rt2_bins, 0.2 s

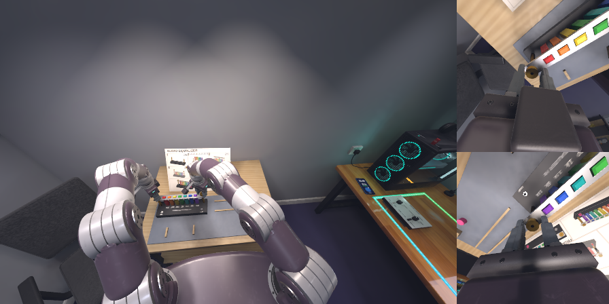R 502 106 145, -1 -2 -100, 56 83 -2, 34. L 504 364 146, 1 0 -100, -74 -67 -1, 34. Base. Camera 26 -5 930, 71 -6 -70, -9 -100 0

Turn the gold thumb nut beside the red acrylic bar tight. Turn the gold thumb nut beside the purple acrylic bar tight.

0 128 128 128 129 129 211 162 128 128 128 127 127 210 165 128 128 128
